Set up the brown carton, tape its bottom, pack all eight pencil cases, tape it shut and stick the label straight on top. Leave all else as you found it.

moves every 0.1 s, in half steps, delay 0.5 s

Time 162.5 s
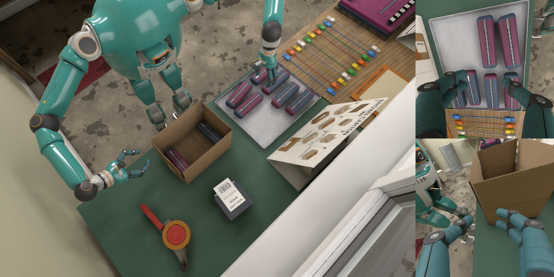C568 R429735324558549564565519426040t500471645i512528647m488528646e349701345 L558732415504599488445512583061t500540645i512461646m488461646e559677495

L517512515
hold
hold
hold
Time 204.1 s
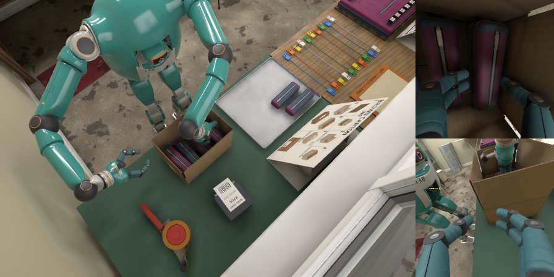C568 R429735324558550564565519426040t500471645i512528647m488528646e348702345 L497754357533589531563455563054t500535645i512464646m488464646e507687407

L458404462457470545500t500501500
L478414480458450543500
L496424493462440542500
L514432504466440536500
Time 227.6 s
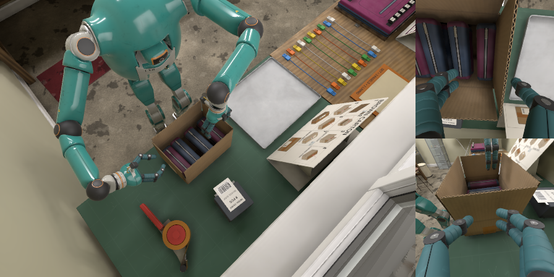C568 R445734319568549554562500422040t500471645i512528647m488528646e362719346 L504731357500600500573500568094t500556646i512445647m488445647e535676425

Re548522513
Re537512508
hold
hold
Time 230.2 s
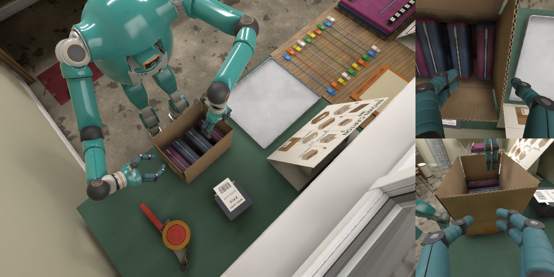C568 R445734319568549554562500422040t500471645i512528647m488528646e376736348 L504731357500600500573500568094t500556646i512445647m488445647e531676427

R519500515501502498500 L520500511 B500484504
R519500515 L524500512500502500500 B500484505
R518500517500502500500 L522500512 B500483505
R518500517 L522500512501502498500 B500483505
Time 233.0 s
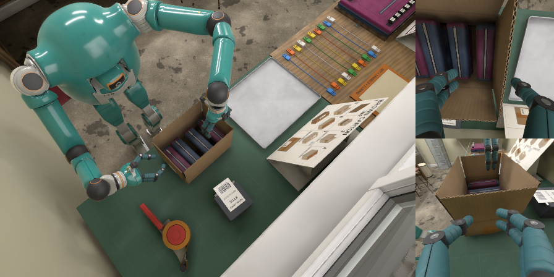C568 R445734319568550554562500422040t500471645i512528647m488528646e360745331 L504731357500600500573500568094t500556646i512445647m488445647e506675432

R505500503 L505500503 B500497501
B500498501
R502500501 L502500501 B500498501
hold
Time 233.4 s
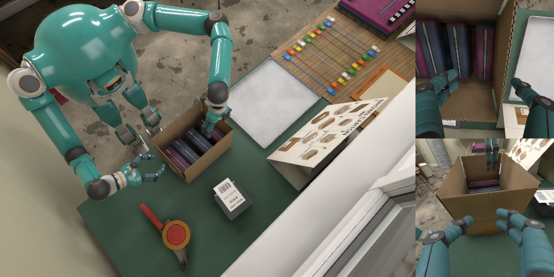C568 R445734319568549555563500422040t500471645i512528647m488528646e359745330 L504731357500600500573500568094t500556646i512445647m488445647e504675432

hold
hold
R516502517499500502500 L487500486
R531504531497498503500 L474498472500502500500
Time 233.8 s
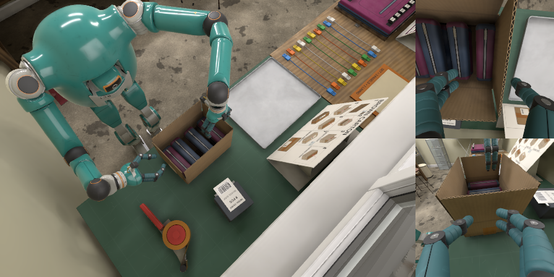C568 R445734319568549554562500422040t500471645i512528647m488528646e359745329 L504731357500600500573500568094t500556646i512445647m488445647e503675432

R536506536492494506500 L472498466
R536510534489492510500 L475500469
R538514537485494510500 L473506468
R536518536481500508500 L472510466
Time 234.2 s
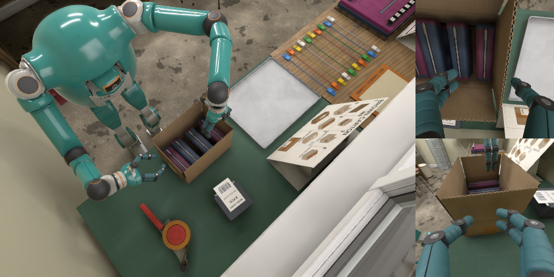C568 R446734319568549554562500422040t500471645i512528647m488528646e359745329 L504731357500600500573500569094t500556646i512445647m488445647e503675432

R527524530478502505500t500499501 L470516463t500495501
R519528522479502501500 L470524463t500492501
R513530514482500499500 L474532466t500491501
R506528508486498498500 L477540469t500489501
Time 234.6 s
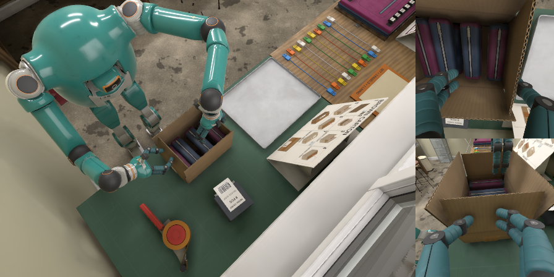C568 R453735326563556554566498425040t500471645i512528647m488528646e364744330 L498731350500600500573500568098t500560645i512445647m488445647e501676426

R503522503490498499500t500498501 L480546472t500489501
R502518501494498498500 L485548477t500489501e491518481
R500512500496498499500t500497501 L490544485t500489501
R500510500498498499500 L494538490
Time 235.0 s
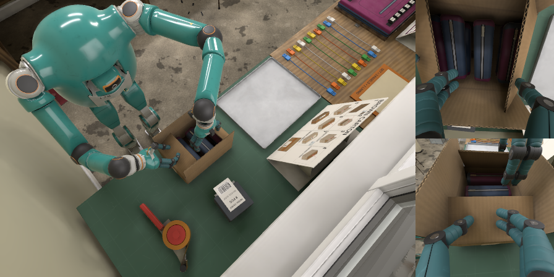C568 R458740331561565545566489426039t500472645i512528647m488528646e366743331 L492735343500600501573499568100t500562645i512445647m488445647e498678418

R500508500498498499500t500497501 L499532498i500499500
Rt500499500 L500526500t500496501
R501500498t500501499 L500518500t500498501
Lt500499501
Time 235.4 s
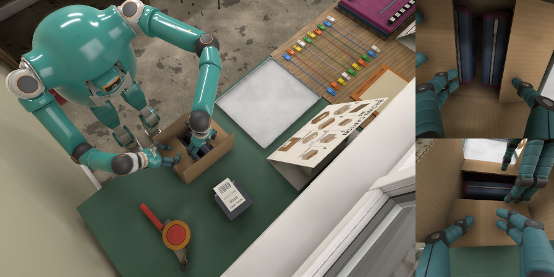C568 R459743332561567542567484428039t500472645i512528647m488528646e365745332 L489744338501600501573499568094t500557645i512445647m488445647e495682413

Lt500501500
Li500498500
R497494497t500504500i500496500m500496500 Lt500502500
R479454486497498497500t500511500i500488500m500488500 Lt500503500
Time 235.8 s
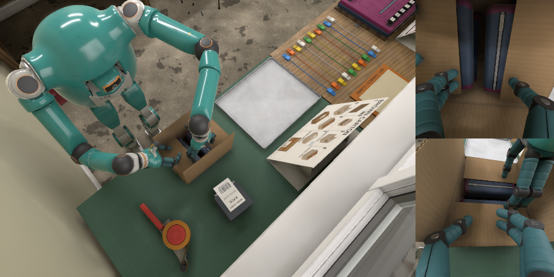C568 R458745333561568542568483429041t500469646i512528647m488528646e365745332 L488748337500600500574500568089t500552646i512445647m488445647e495685412

R457416476493492496500t500511500i500488500 Lt500504500i500497500
R440408476484480492500t500505500i500496500m500496500e474458441 Lt500504500
R434422485474468483500t500508498i500493498m500494498e450454431 Lt500505500
R428438500459452475500t500503500i500496500m500497500e438460438
R428452520449438468500t500506498i500494498m500495499e434462445 Lt500506499i500497499
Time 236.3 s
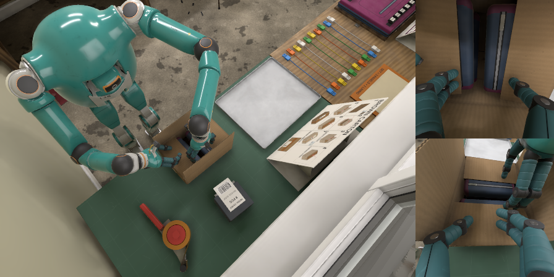C568 R458745332561567542568483429040t500471645i512528647m488528646e365745332 L488748337500600500574499568090t500552646i512446647m488445647e495685411

R451470551443430464500t500514494i500488496m500489496e455474465
R480490575444428462500t500501500i500499500m500499500 Lt500506499i500496499
R509508589451436466500t500505499i500495499m500496499
R527524592460446473500t500493504i500506503m500505503 Lt500506500i500498500
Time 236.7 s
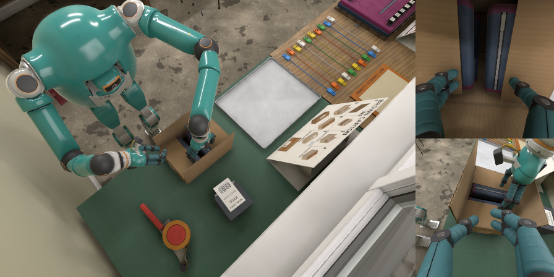C568 R448728328561568541573472438020t500481645i512518647m488518646e359737321 L488748337500600500574500568091t500553646i512445647m488445647e495685411

R535540586469458477500
R533548571475468483500
R520534542486482490500t500497501 Li500500501
R509512515i500501500
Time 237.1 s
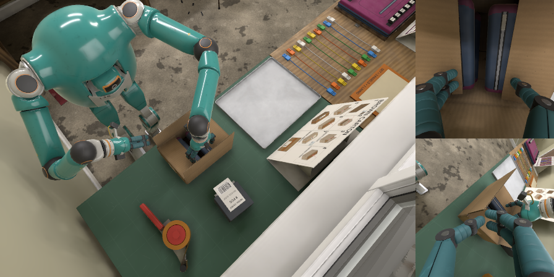C568 R435719338558570543577436501000t500492641i512508644m488509644e350732313 L488748337500600500574500568094t500555645i512444646m488445647e495685411

Li500501501
hold
hold
Lt500503499i500501500
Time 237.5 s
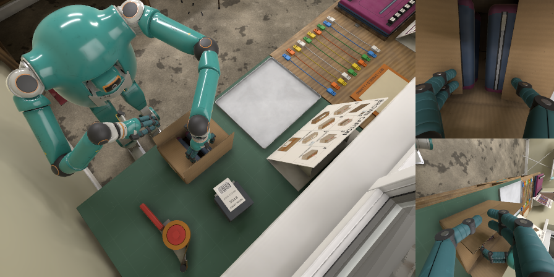C568 R441727356555571544558430542010t500486645i512513647m488514647e355736318 L488748337500600500574500568096t500557646i512443646m488445647e495685411

R508498492
R520496478 Lt500498500i500502500m500502500
R529494468 Lt500493501i500505501m500505501
R532498465
R532502465
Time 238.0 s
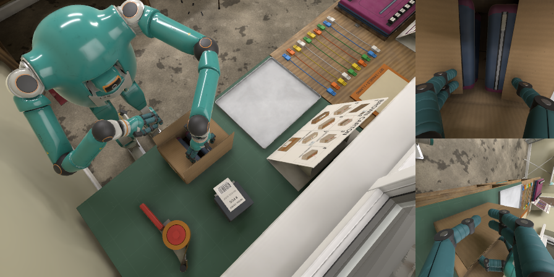C568 R442729358555571544555429544012t500485645i512514647m488514647e356737319 L488748337500600500574500568096t500558646i512443647m488445647e495685411

R532506465 Lt500497500i500502500m500500499
R531512467 Lm500498500
R531518467 Lt500499500
R530524466 Li500501500m500498500
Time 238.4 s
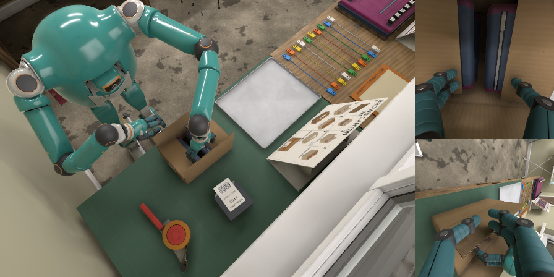C568 R447728353555571544555429544012t500485645i512514647m488514647e358735318 L488748337500600500574500568093t500556645i512444647m488447647e495685411

R529532470 Lt500500501
R522530479 Li500499500m500499499
R513520489t500496502
Rt500495502 Lm500499500
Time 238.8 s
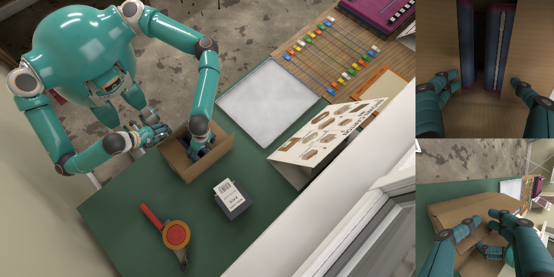C568 R453729346555571545555429544012t500485645i512514647m488513646e360732317 L488748337501600500573500568091t500555645i512445647m488448647e495685412

Rt500494503 Lm500499500
Rt500493503
R507506498 Lt500501500
R515506491500504500500t500492503
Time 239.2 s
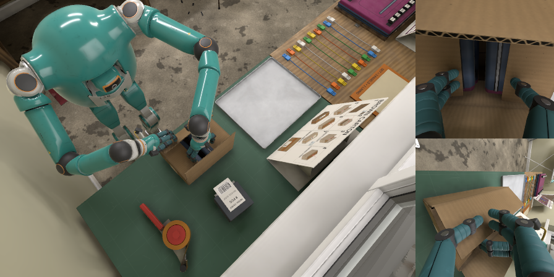C568 R457734341555571545555429544008t500489644i512514647m488514647e362732317 L488748337501600500574500568091t500555646i512446647m488447647e495685412

R517506490 L501484502t500491500i500505500m500508500
Rt500493502 L501436502t500479499i500514500m500517500
R505504497498502499500t500494502 L502396501499498502500t500468496i500524499m500525499
L503380497t500469494i500525498m500525497
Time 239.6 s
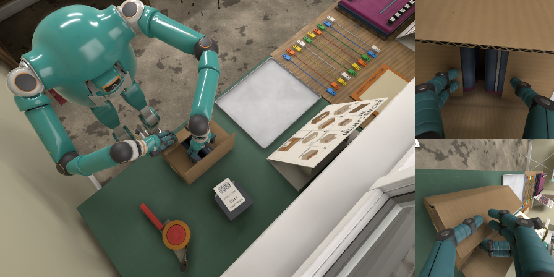C568 R458734341555571544555429544009t500488644i512514647m488514647e362732317 L488748337501600500574499568092t500555646i512446647m488446647e495685411

L507380489497486503500t500476493i500521496m500521496e489438493
L514384479492468508500t500504503i500501501m500501501e486442490
L519408474486446515500t500511505i500498502m500496503e492464498
L519444474484426523500e501486511
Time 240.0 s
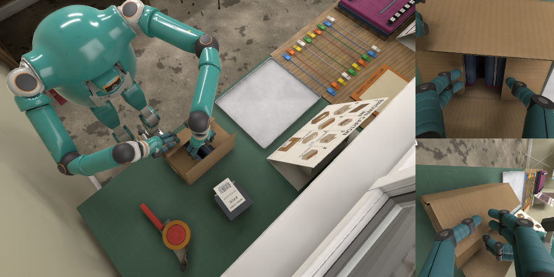C568 R460734340556570543556429543012t500485646i512514647m488514647e363731317 L488739337500600500574500568068t500542646i512455647m488457647e495682412

Re502506507 L515480481489442520500m500499501e506498510
L506496491494476509500
hold
Rt500495502 L500502500500500500500
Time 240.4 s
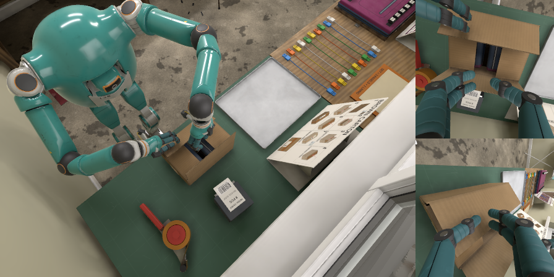C568 R460734340556571543556429543013t500484646i512514647m488514647e363731317 L490713334496600495561506579030t500522643i512473645m488475645e493669411

hold
hold
R500500500t500495501
hold
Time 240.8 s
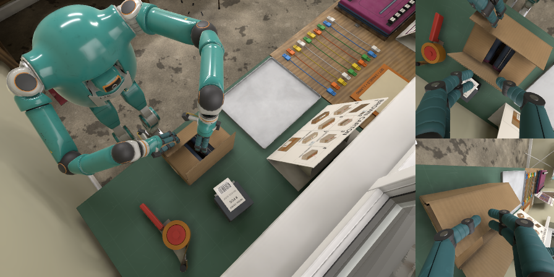C568 R460734340556571543556429543012t500485646i512514647m488514647e363732318 L492708331489598485531517594040t500529646i512472647m488472647e493667412

R502502499
Rt500496501
hold
hold
R501510498t500497502 L509510490493458517500
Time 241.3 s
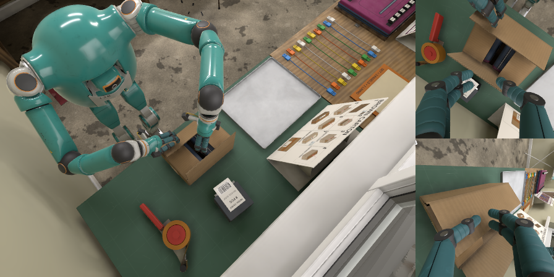C568 R460733340556571543556429543013t500484646i512514647m488514647e363731318 L492709331489598485531517594040t500529646i512472647m488472647e493668412

R501514496 L516520479487418534500
R503514497 L518538480489408543500
Rt500495502 L515556481492414545500e523544537
L512584485496422547500
Rt500494502 L511596489497434543500
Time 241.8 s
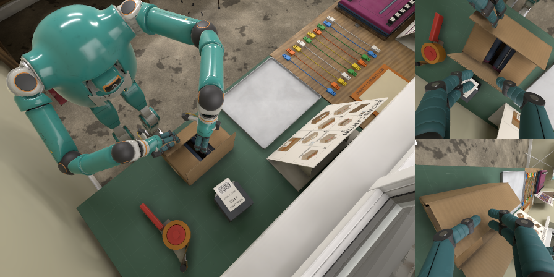C568 R460733340556571543556429543013t500484645i512514647m488514647e364731318 L492709330488598484527518594040t500529646i512472647m488472647e493668412

L506566493497462526500
hold
L501500498500498500500
Rt500494502
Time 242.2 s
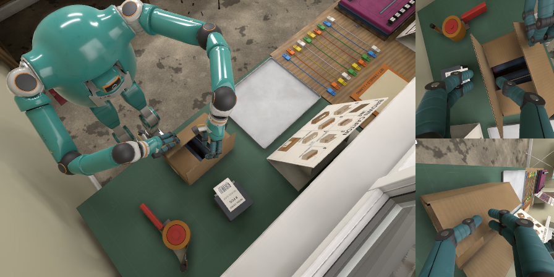C568 R460734339557571543556429543011t500486645i512514647m488514647e363732318 L494716326477592467464523590040t500529646i512472647m488472647e498675418

L502502501
Rt500493502
hold
R499508502 L494502507
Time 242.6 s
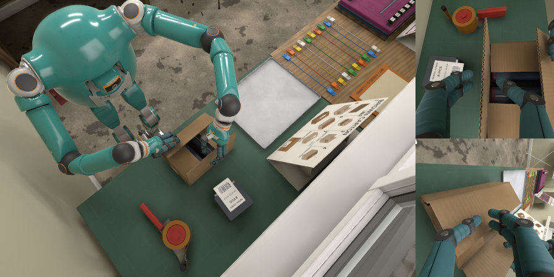C568 R460734339557571543556429543011t500486645i512514647m488514647e363732318 L496729324470586458434514574040t500529646i512472647m488472647e500685423

R499510504 L484502521
R499514504501498502500 L477502531
R499516502 L472504534500498500500
R502520499t500492502 L472508534
R505524497500500500500 L471514532m500502499e509496536
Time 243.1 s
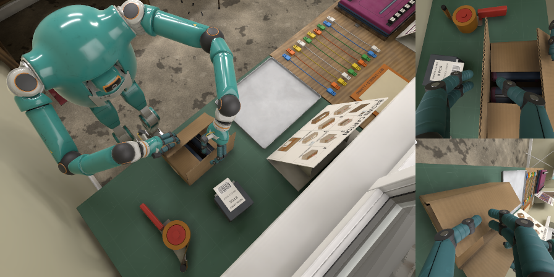C568 R460734339557571543556429543011t500486645i512514647m488514647e363732318 L496729324471586458434514574040t500529646i512472647m488472647e500685423

R505528495t500490503 L471520532i500504499
R505530495 L473528532503502503500i500506499m500507499
R505526497t500489504 L476536529505502505500i500507499m500510499
R502520499t500489504 L479542525507500506500i500506499m500511499
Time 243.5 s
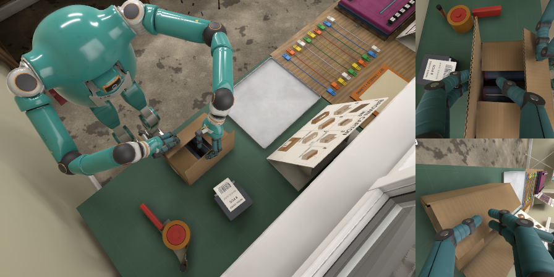C568 R460736340556570544556429543010t500487645i512514647m488514647e363732318 L491730331472586457433515573042t500529646i512469647m488469647e503685430

R502516499t500489504 L482546520509500506500i500505499m500511498
R500514500 L485550517512500509500i500499500m500511498
R500512500t500490503 L491544512512500509500m500512499
Lm500512499
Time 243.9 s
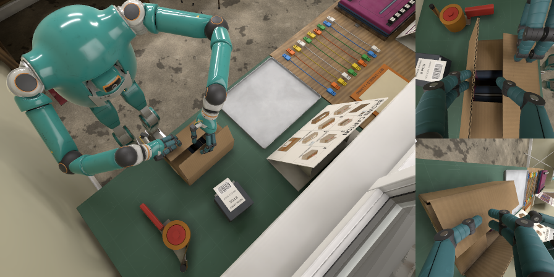C568 R461739338556570543555429543010t500487644i512514647m488514647e363733319 L485733337471585457434515573044t500529646i512470647m488465647e504684437

L497512505m500512498
hold
Rt500492502
R489484493t500483501i500508500m500508500 L498508501498492501500
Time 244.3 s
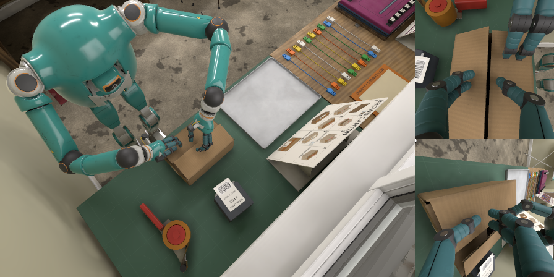C568 R461741338556570544555429543012t500485646i512514647m488514647e362734320 L482740341468586461433508574040t500529646i512474646m488468647e505687439

R474440481501504502500t500475500i500514500m500514500 L495510503489478503500m500505500
R462426465507526504500t500477499 L493510504480468505500m500503500
R455454451515560504500t500497499 L493512504478464505500
R451494444526584503500t500507500 L493514504478462505500m500501500e503498544
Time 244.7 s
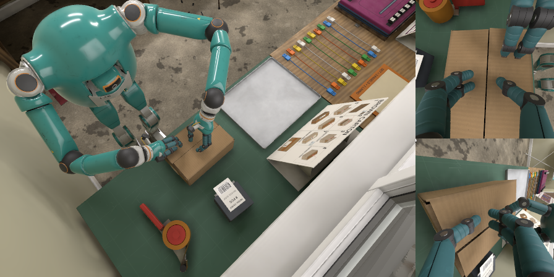C568 R461741338556570544555429543013t500484646i512514647m488514647e362734320 L481742341467586462433507574038t500529646i512472646m488475646e505688438

R450514439534592497500t500509500e426562530 L491514504478462505500m500501500
R452524438538594489500t500506500e430574552 L491514504476462504500m500500501
R452532440540594484500e436580570 L491516504476464504500t500502500
R452536440542590476500e445582591 L491514504478464505500m500501500
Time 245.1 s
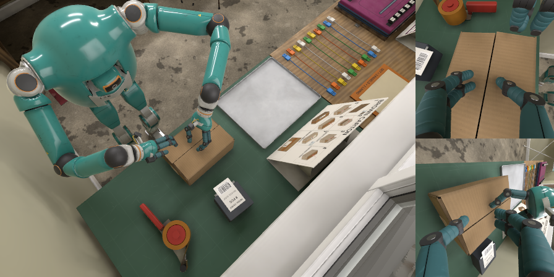C568 R456730332561570537562429532048t500461646i512526647m488526647e360731316 L481742341473581447421513560037t500528645i512472646m488476646e505689445

R452540438546586467500 L491514502478462505500
R454544438546582458500 L491514502478462505500t500504501m500502499
R454548438546580450500 L491514502476462504500
R454550438546574444500 L496512501482470504500
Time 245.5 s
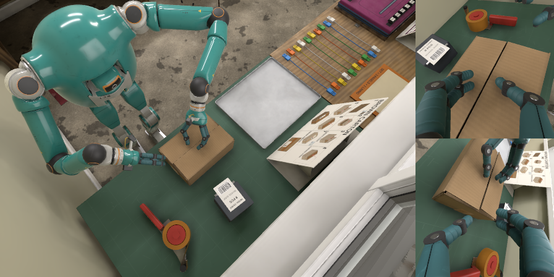C568 R445733318579562505560426469041t500470646i512528647m488528647e344743322 L479742341489569429408519533037t500527645i512472646m488473647e506689454

R454556438544568437500 L500510500491484502500t500504501
R457564437541564430500 L502510499498494501500
R457576437539558423500 Lm500503499
R467564454528542439500e521496570 Lt500503501
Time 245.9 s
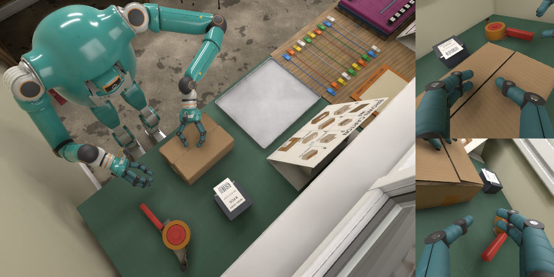C568 R435741304585544470505437422040t500471646i512528647m488528647e334760345 L478743342508556417402520504038t500528645i512472646m488471647e504701458

R483534479514522469500e509498529
Re506498510
hold
hold
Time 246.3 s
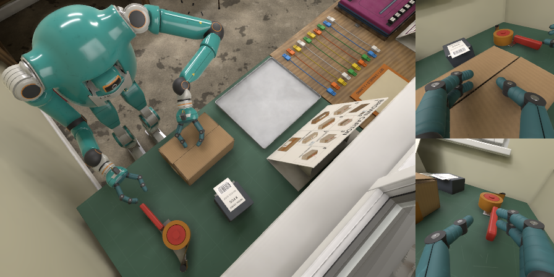C568 R425753290577519439443479421040t500471646i512528647m488528647e337768378 L478743342516550415402519493040t500529645i512472646m488472647e502711459

hold
R512526493t500502500i500499500m500499500
R526546486500498500500t500506498i500496499m500496499
R535542476t500504500i500496500m500496500
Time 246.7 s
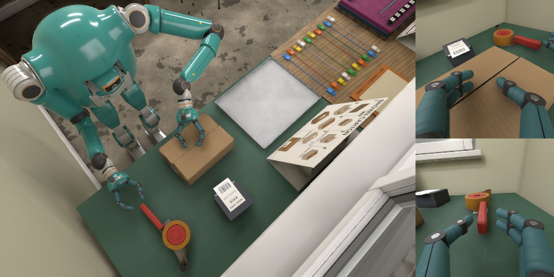C568 R421759285570509430429500429040t500471646i512528647m488528647e339767387 L478743342516550415402519493040t500530645i512472646m488472646e502711459

R539528469t500506498i500496499m500496499 Lt500502501
R541514461t500511497i500491498m500491498
R544504458t500499500i500499500m500499500
R547500455i500502501m500502501
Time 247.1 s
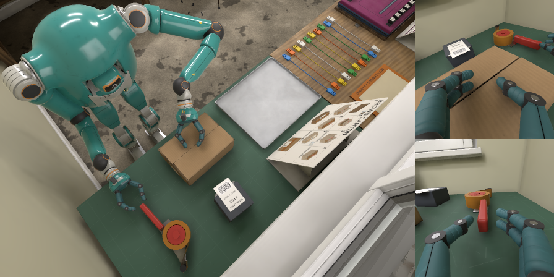C568 R423763284571510430429500429039t500472646i512528647m488528647e340767387 L478743342516550415402519493040t500530646i512472646m488472646e501711459

R542502457
R526502474t500497501
R508500492 Lm500503500
hold
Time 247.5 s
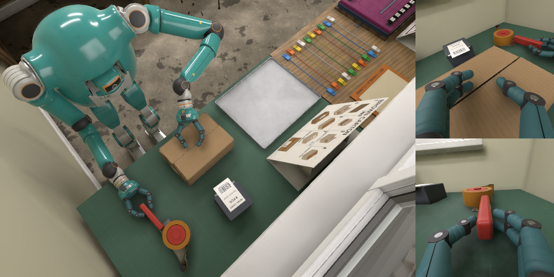C568 R432767277571509430430500429022t500481643i512521645m488521645e344767378 L478743342516550415402519493040t500529646i512472646m488472646e501711459

Lt500502500
R501500498
R506500493
R510500486 Lt500501500
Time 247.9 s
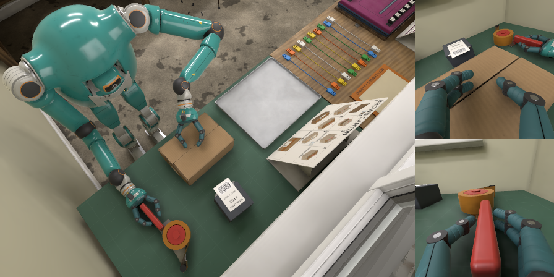C568 R439768270571509430430500429032t500475645i512524647m488524647e351765369 L478743342516550415402519493040t500529646i512472646m488472646e501711459

R512502485
R512502487
R508500492
hold
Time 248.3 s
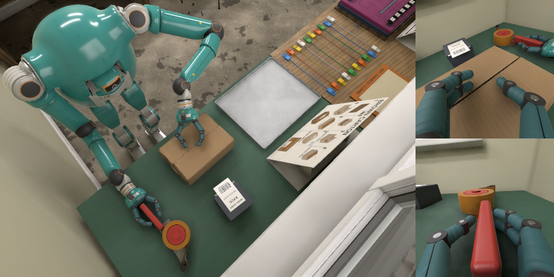C568 R439768270571510430430500429032t500475645i512524647m488524647e351765369 L478743342516550415402519493040t500530646i512472646m488472647e501711459

hold
Rt500504500i500496500m500496500
Rt500505500i500495500m500495500
Rt500505500i500495500m500495500
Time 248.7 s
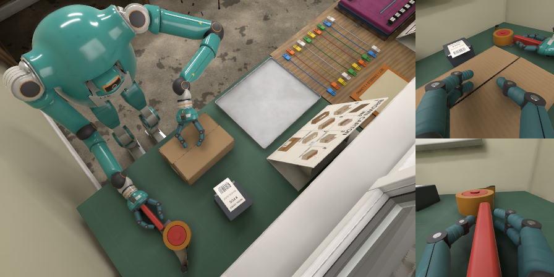C568 R442767267571509430430500429032t500475645i512524647m488524647e353764366 L478743342516550415402519492040t500530646i512472646m488472647e501711459

Rt500505500i500495500m500495500
Rt500505500i500495500m500495500
Rt500502499i500498499m500498499
Rt500511496i500492497m500491497 Lt500501500
Rt500519491i500485494m500485494 Lt500501500
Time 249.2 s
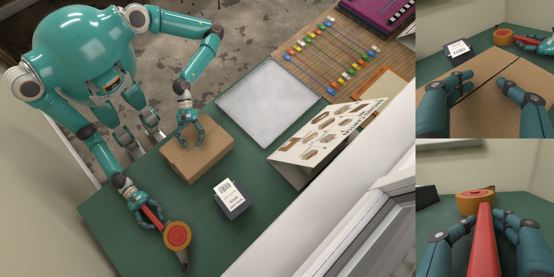C568 R442767267571509430430500429025t500479645i512520647m488520647e353764366 L478743342516550415402519492040t500530646i512472646m488472647e501711459

Rt500520491i500484494m500484494 Lt500501500
Rt500520491i500483494m500483494 Lt500500501
Ri500484494 Lt500500501
Rm500484494 Lt500499500
Rt500519491i500485494 Lt500500499
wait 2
Rt500518492m500485494
hold
